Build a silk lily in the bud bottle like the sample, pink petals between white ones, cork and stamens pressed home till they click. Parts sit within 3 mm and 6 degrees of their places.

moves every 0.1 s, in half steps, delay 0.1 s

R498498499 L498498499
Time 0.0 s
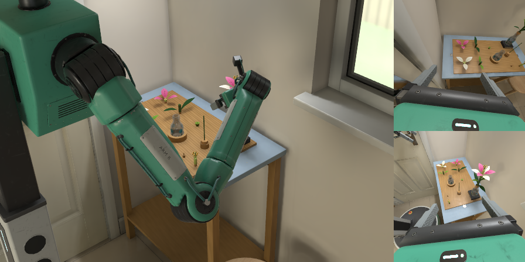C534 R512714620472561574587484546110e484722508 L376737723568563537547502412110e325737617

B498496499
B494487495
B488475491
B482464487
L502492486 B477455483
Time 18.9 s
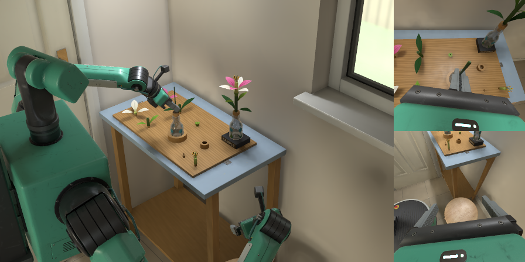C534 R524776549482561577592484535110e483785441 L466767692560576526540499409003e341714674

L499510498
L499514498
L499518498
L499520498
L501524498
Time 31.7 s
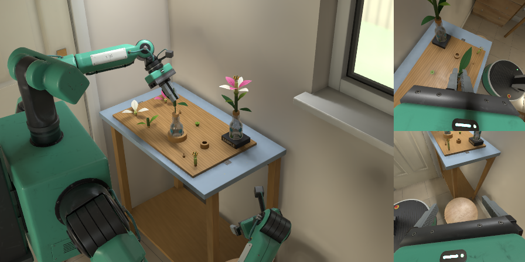C534 R524776549482561577592484535110e483785441 L465757690552576462442499419010e350717676

L499528496
L499518498
hold
L499500498500500500516
hold
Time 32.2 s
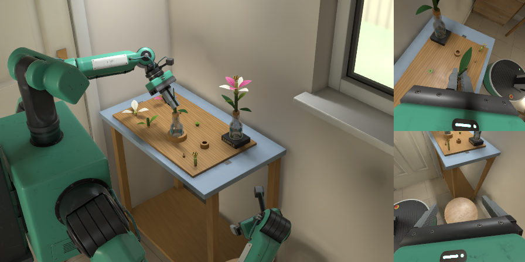C534 R524776549482561577592484535110e483785441 L465762690552576462442499419020e350718675

hold
hold
hold
hold
hold
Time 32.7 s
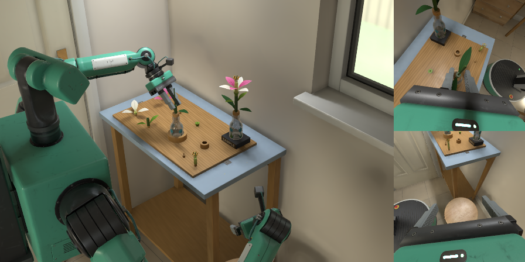C534 R524777549482561577592484535110e483785441 L465762690552576462442499419026e350718675

hold
hold
hold
hold
L491484504
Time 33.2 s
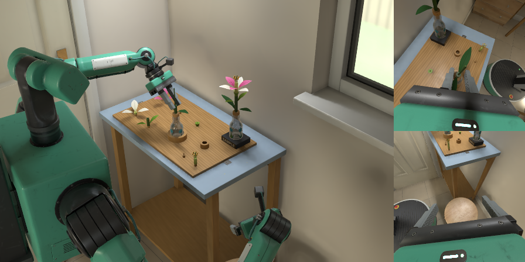C534 R524777549482561577592484535110e483785441 L465762690552576462442499419026e350718675

L480470511500498500504
L467458520500494500500
L457456525500488500500e464474494
L448470529501478502500
L440490528501470502500
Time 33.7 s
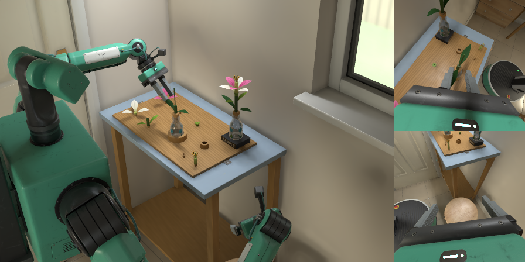C534 R524776549482561577592484535110e482784441 L454754697556577469453499412030e341713674

L438510528500466500500
L440520527500464500500
L445528524501464502500
L450534521501466502500
L453538520499466502500
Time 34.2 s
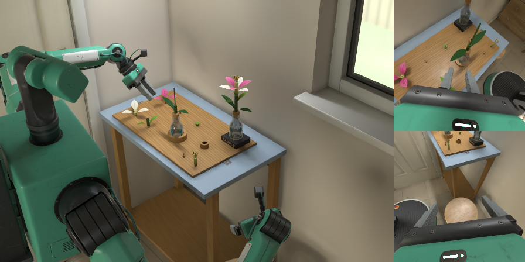C534 R524776549482561577592484535110e482784441 L440760703562577487481499402030e324705668

L453542520501466502500
L458544517501468502500
L465546515502470501500
L476546512500476500500
L487542511500482500500
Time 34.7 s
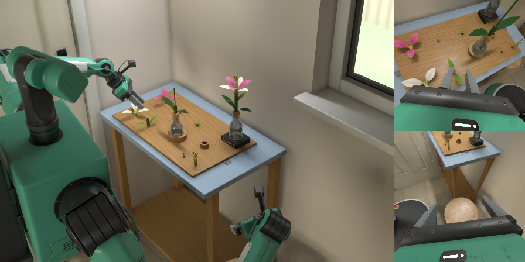C534 R524776549482561577592484535110e482784441 L430773708562578505510499400030e317701664

L498532506501488502500
L506522502501494502500
L507508498500498500500
L501500498
hold
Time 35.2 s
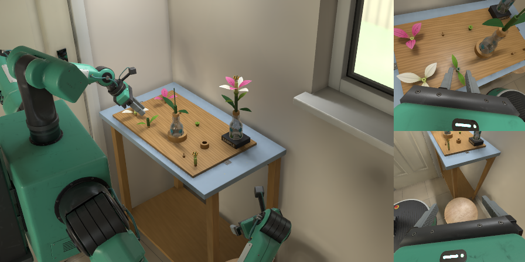C534 R524776549482561577592484535110e482784441 L431778710561578509515499401030e319703665

hold
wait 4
L506512500
L515526500
L522536502502500501500
L522538502
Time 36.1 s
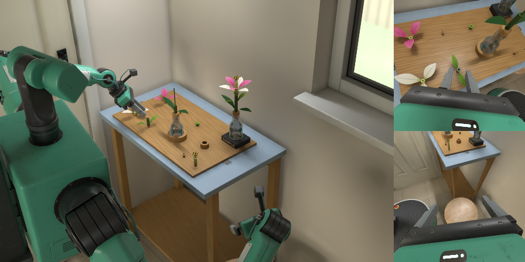C534 R524777549482561577592484535110e482784441 L434784710561579509515500401030e322706667

L518530501
L513518499
hold
L501500498
hold
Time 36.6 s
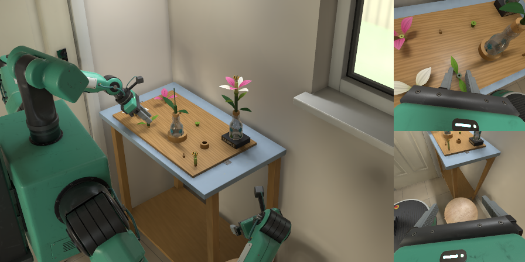C534 R524776549482561577592484535110e482784441 L437789711561579509515500401030e326709668

L499498498500500500470
hold
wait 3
L501496498
hold
hold
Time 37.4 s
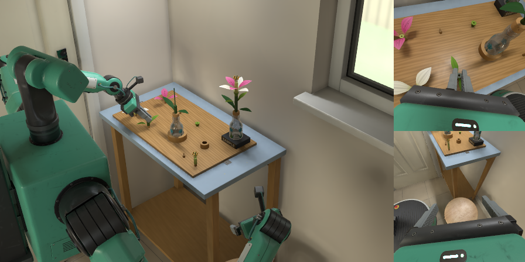C534 R524777549482561577592484535110e482784441 L437789711561579509515500401010e326709668

hold
L499484498
L499468498
L499448498
L502434494
L507416490
